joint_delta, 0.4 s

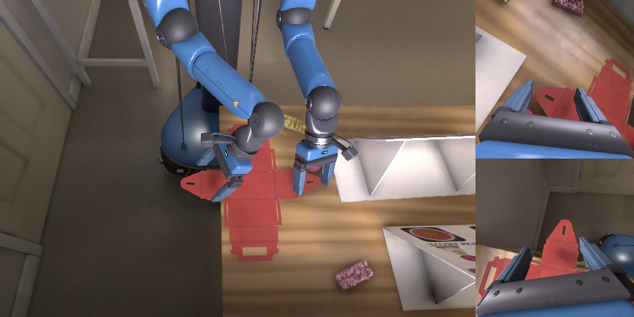R joints -38 28 69 -35 -103 -79, 546 -6 62, 25 -52 -82, -93 -38 -5, 94. L joints 5 -2 105 0 -68 -160, 545 259 31, 57 5 -82, 36 -91 20, 80. Torso joints 680. Base. Camera 819 20 746, -44 6 -90, 1 100 6

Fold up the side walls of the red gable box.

R531399659516587321490 L500500500500500500500 B500500500
